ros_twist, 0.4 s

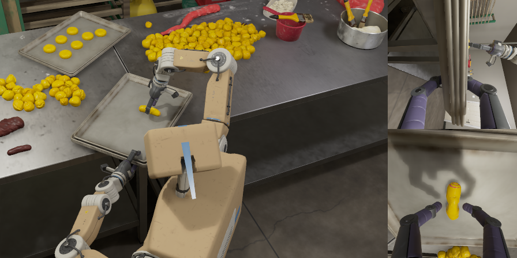R 376 -551 47, 24 0 -97, 1 100 1, 41, tips 0 -29 146, 0 28 146. L 322 -307 9, -2 -98 -21, 0 -21 98, 13, tips 0 16 146, 0 -14 145. Camera -194 750 1304, 20 -69 -69, -94 -34 7

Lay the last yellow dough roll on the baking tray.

right_twist: {linear: {x: -0.059, y: -0.060, z: 0.131}, angular: {x: 0.01, y: 0.04, z: -0.29}}
right_gripper: {position: 0.043}
right_thumb: {thumb_x: 0.000, thumb_y: 0.000, thumb_z: 0.000}
right_index: {index_x: 0.000, index_y: 0.000, index_z: 0.000}
left_twist: {linear: {x: 0.000, y: 0.000, z: 0.000}, angular: {x: 0.00, y: 0.00, z: 0.00}}
left_gripper: {position: 0.000}
left_thumb: {thumb_x: 0.000, thumb_y: 0.000, thumb_z: 0.000}
left_index: {index_x: 0.000, index_y: -0.001, index_z: 0.003}
